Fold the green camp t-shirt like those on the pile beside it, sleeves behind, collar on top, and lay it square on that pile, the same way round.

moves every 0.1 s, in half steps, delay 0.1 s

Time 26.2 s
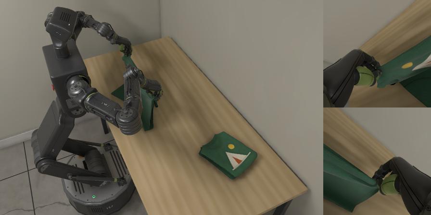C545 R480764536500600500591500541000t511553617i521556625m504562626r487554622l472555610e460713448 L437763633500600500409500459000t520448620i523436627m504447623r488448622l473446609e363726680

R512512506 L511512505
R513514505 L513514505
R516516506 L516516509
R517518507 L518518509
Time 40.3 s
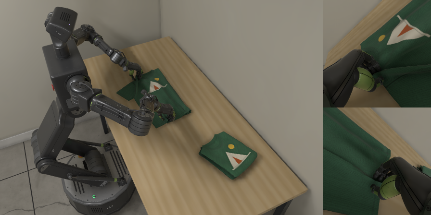C545 R495811540500600499591500541020t516531623i521565625m504566625r488567622l472569609e469730460 L448811633501600500409501459019t516469624i521436624m504435624r488434622l473432610e370747675

R503498501t500501501i500498501m500497501r500497500l500497500 Lt499500501i500501501m500502501r500503500l500503500
R503498501t501512497i500495499m500498499r500495500l500495500 L501502502t501489498i500503500m500501500r500505500l500505500
R501500502t502525491i499488496m500494497r500495500l500495500 L501502502t502476492i500509497m500505498
R501500502t504535484i499482493m500491496r500496500l500496500 L501502502t504465484i499517494m500509497r500504500l500504500
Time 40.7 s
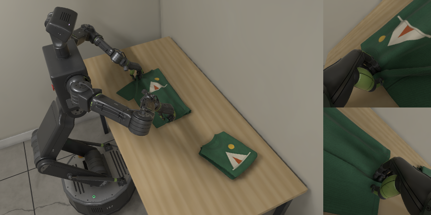C545 R496811540500600499591500541012t516535623i521562625m504563625r488563622l472565609e469730460 L448811633501600500409500459013t515465623i521438625m504436625r488437622l472435610e371746675

R501498502t504529485i499484494m500491497 L502500503t504469483i499517493m500509497
R503498501t504526485i500483493m501493498r500498500l500498500 Lt504472483i499518493m501509497r500502500
R503498501t504525485i499481492m501493498r500497500l500497500 L501500502t504471482i500519492m501509496r500502500l500502500
R503498501t504526484i499479491m501492497r500497500l500497500 L504500502t505470482i500520492r500502500l500502500
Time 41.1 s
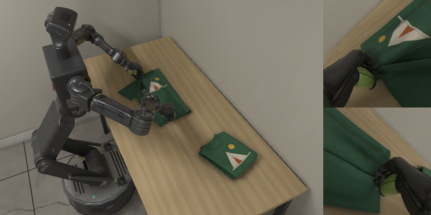C545 R497811540500600499591500541000t517548619i522559624m504558623r488559622l472561609e469730461 L449811634500600500409500459000t516455620i520440624m504440624r488440622l472438610e371746675

R504498502m500491497r500497500l500497500 Li499521491m500510496r500502500l500503500
Rt505527483i500477490 L503500501t504469481r500502500
R501498502m500491497r500498500l500498500 L502500503i500522491
Rt504527483i498476490r500498500l500498500 Lm501510496r500501500
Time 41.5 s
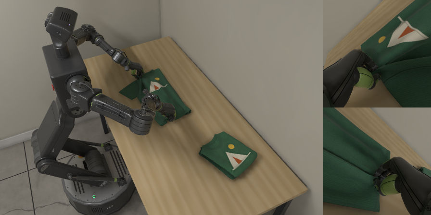C545 R497811541500600499591500541000t516550619i519560625m504556623r488556622l472558609e469730461 L450811634501600500409500459000t514455620i516440624m504441624r488443622l472441610e371746675

Lr500501500l500501500
Ri502475489m501492496 L498500501t507468481i504523491m501510496
Rt505528482i501474489m501491496r500499500l501499500 Lr500501500
Lt506468480m500511496l500501500
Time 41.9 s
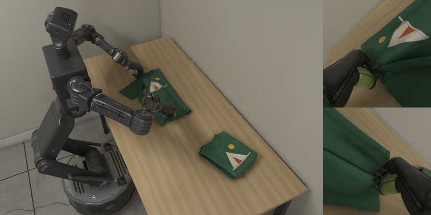C545 R498811541500600499591500541000t517550619i521561625m503555623r488554622l472556609e470730461 L450811634501600500409501459000t516455621i519440625m504441624r488444622l472442610e371746675

Rr500498500l500499500 Lt505468479i500524489m500512495r500501500
Rt504528481i498473488m501492496l500498500 Lt504467479r500501500l500502500
Lr500501500
Lr500501500
